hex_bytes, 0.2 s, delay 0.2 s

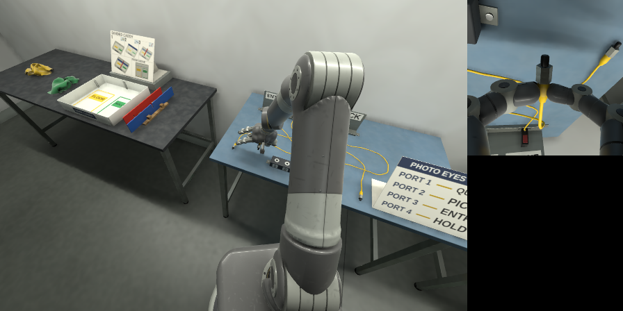R 133 735 691, -6 91 40, -97 -15 19, 6, tips 0 -18 157, 30 107 170, 0 12 160, -30 108 170. Base. Camera 833, 0 77 63, 100 0 0

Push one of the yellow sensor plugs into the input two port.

83A74B7787EC63C7AEFFF800800800800800800800800800800800800800800800
